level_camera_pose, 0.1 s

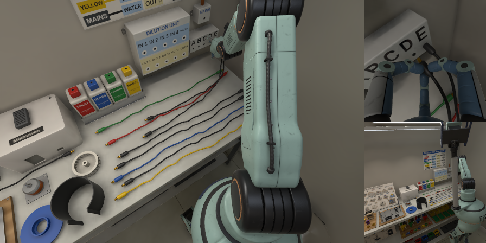R 170 570 821, -7 53 84, 72 61 -33, 12, tips 0 -12 130, 14 7 132, -14 5 133. Base. Head -32 58. Camera 695, 0 85 53, 100 0 0
R543643455493553584572561467012t500500500i500500500m500500500 B500500500 E500500

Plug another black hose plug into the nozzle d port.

R542643456493553584572561468001t500500501i491497494m510499494
